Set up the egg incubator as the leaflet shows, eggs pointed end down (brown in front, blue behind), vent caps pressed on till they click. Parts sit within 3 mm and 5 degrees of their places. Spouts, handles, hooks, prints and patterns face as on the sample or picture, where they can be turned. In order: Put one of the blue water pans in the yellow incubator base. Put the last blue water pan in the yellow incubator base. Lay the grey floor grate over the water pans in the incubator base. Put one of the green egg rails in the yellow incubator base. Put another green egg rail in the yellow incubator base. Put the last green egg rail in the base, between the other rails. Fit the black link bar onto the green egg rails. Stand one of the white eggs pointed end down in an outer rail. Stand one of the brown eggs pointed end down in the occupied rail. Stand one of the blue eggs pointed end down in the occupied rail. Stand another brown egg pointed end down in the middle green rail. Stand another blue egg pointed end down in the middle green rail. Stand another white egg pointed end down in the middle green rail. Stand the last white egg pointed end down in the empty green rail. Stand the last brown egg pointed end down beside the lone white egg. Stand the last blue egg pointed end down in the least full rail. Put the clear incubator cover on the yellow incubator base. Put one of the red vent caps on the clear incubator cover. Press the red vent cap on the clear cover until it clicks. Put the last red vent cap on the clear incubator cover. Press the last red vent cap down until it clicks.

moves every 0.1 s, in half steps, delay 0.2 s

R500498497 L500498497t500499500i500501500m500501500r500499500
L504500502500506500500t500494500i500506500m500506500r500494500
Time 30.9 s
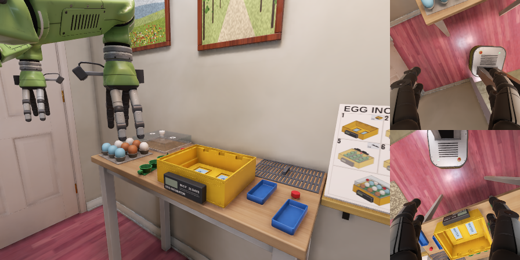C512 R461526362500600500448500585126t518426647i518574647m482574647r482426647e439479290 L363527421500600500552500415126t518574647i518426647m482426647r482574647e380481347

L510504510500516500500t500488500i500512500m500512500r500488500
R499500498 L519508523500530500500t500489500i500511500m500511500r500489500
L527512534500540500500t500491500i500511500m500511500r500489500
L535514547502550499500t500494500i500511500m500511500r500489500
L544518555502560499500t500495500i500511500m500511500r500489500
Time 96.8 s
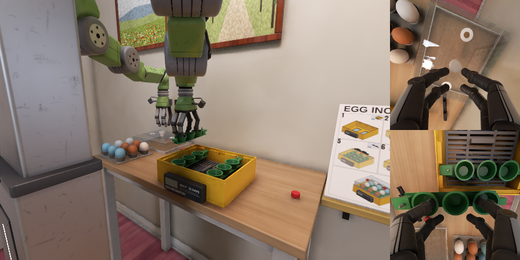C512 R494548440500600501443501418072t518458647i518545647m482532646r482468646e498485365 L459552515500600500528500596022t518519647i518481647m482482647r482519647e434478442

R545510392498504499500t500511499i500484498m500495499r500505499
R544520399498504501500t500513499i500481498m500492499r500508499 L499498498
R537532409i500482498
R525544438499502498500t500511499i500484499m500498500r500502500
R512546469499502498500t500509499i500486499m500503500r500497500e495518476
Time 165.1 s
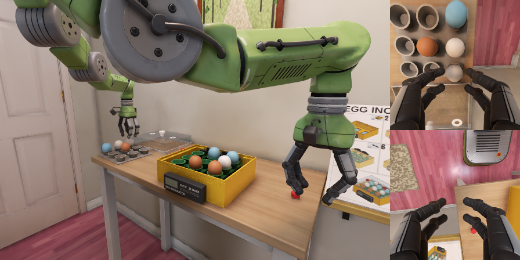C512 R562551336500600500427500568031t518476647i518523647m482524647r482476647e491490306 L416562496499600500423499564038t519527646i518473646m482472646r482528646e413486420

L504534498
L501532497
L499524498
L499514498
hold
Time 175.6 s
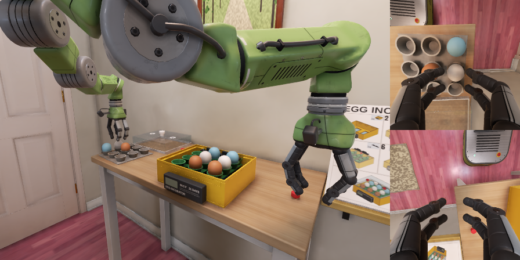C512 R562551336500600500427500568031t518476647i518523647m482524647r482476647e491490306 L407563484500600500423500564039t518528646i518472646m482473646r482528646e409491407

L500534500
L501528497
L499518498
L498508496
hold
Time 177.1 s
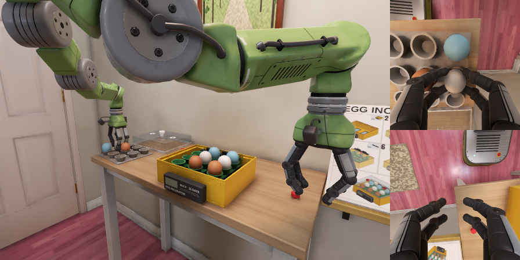C512 R562551336500600500427500568031t518476647i518523647m482524647r482476647e491490306 L407572484500600500423500564024t518521646i518481645m482480645r482520645e409493409

L505432496
L511412491
L532414473
L557426454
L575446442
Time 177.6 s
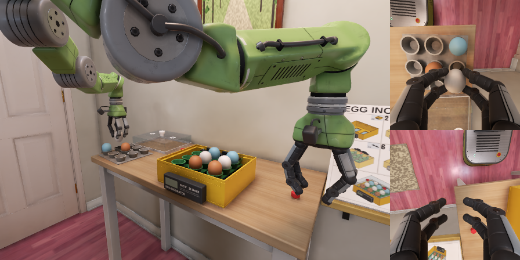C512 R562551336500600500427500568031t518476647i518523647m482524647r482476647e491490306 L408558483500600500423500564024t518521646i518481645m482481646r482520645e409491406

L584462436500498500500
L588476432
L588484432
L588490432497498499500
L588492432
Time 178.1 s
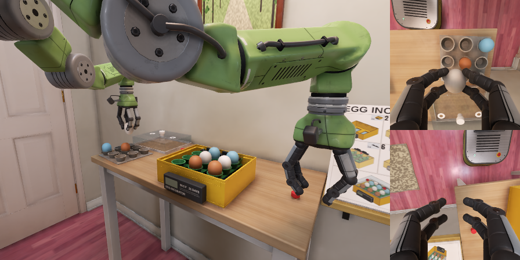C512 R562551336500600500427500568031t518476647i518523647m482524647r482476647e491490306 L428547468499600501423499564024t518521646i518481645m482481646r482520645e414492393

L588492432
L588492432e506498469
L588492432499498498500
L588492430
L588492430
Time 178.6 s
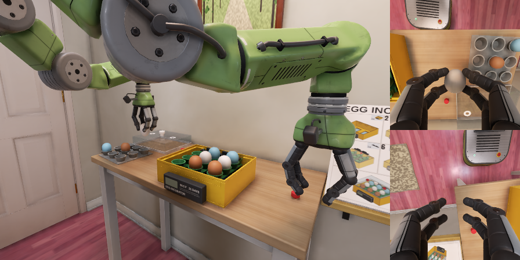C512 R562551336500600500427500568031t518476647i518523647m482524647r482476647e491490306 L451545450499600500422499563024t518521646i518481645m482481646r482520645e417493383

L588492432
L588492432499498498500
L588494432
L588500432
L587508433499498498500
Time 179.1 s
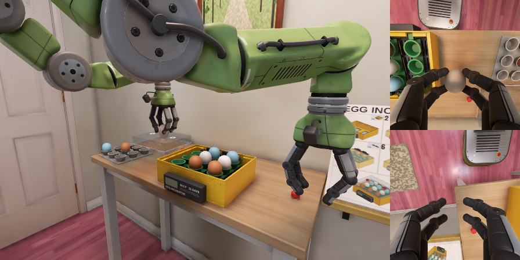C512 R562551336500600500427500568031t518476647i518523647m482524647r482476647e491490306 L474543433499600501421499561024t518521646i518481645m482481646r482520645e420493379

L580526438
L571542446
L547552463
L524554479
L508550492
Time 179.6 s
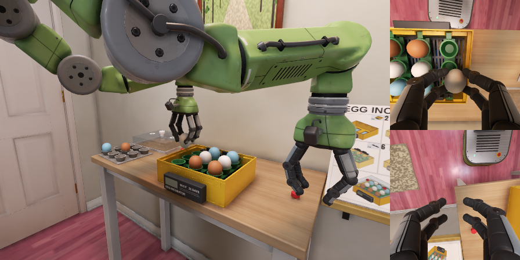C512 R562551336500600500427500568031t518476647i518523647m482524647r482476647e491490306 L495549417499600501421499561024t518520646i518481645m482481646r482520645e428495380

L499538498
L497528499499500498500
L498518501
L498508501
hold
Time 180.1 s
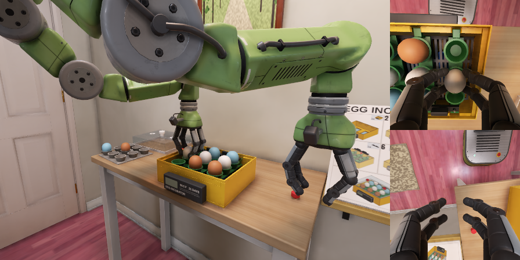C512 R562551336500600500427500568031t518476647i518523647m482524647r482476647e491490306 L497560416500600500420500561024t518521646i518481645m482481646r482520645e429498379

L497502499
hold
Lt500494498i500508497m500509497r500492497
Lt500498499i500503499m500503499r500497499
Lt500501500i500499500m500499500r500501500
Lt500501500i500499500m500499500r500501500
Lt500502500i500498500m500498500r500502500
Lt500502500i500498500m500498500r500502500
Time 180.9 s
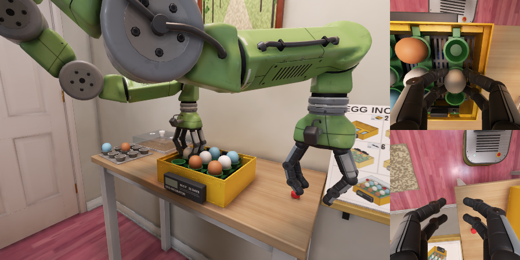C512 R562551336500600500427500568031t518476647i518523647m482524647r482476647e491490306 L497560416500600500420500561026t518521646i518480646m482479646r482521645e429499379

Lt500503500i500497500m500497500r500503500
Lt500502500i500497500m500497500
L497494499t500502500i500497500m500497500r500503500
L497480499t500502501i500497501m500497501r500502501
L497460499r500502501
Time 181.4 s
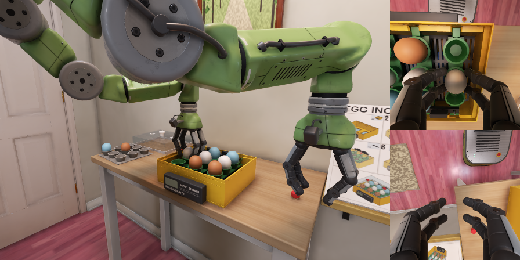C512 R562551336500600500427500568031t518476647i518523647m482524647r482476647e491490306 L497561416500600500420500561033t518525646i518476646m482476646r482524646e429499379

L496434502i500498501
L490418507m500499500r500501500
L463432526
L433458548e473480503
L415482560498502501500
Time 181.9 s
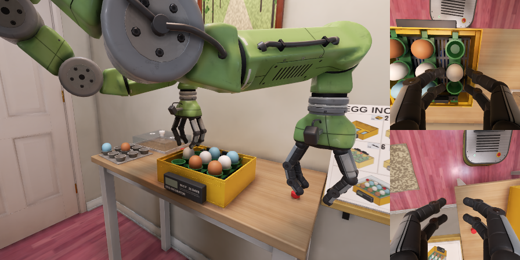C512 R562552336500600500427500568031t518476647i518523647m482524647r482476647e491490306 L496548416500600500420500561038t518527647i518473647m482473647r482527647e429496379

L408494565
L408498565501502502500
L410498564
L410500564501502502500
L411500566
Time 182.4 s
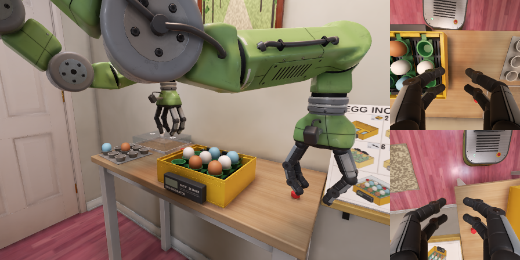C512 R562551336500600500427500568031t518476647i518523647m482524647r482476647e491490306 L476543431501600499421501562038t518527647i518473647m482473647r482527646e421493379

L410500564503502501500
L408500565
L408502565501502502500
L410504564501502502500
L412510564
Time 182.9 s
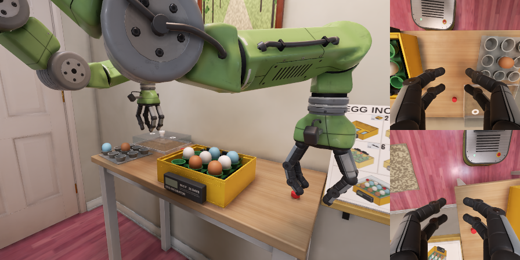C512 R562551336500600500427500568031t518476647i518523647m482524647r482476647e491490306 L454543448501600500422501563038t518527647i518473647m482473647r482527646e417493381

L412516564501502502500
L413526561
L418536559
L430552549503502501500
L443564539
